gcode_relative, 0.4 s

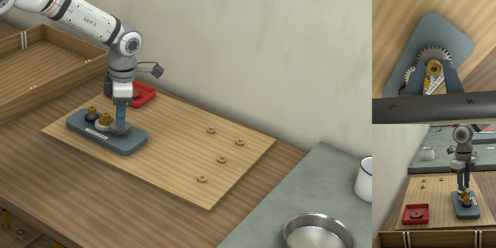R 599 -173 82, 0 1 -100, -75 -66 0, 27. Base. Camera -466 -998 948, 72 43 -54, 55 -83 9

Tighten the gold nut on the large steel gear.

G91 G1 X0.6 Y-0.1 Z-0.5 A0.0 B0.0 C0.2 S9.7
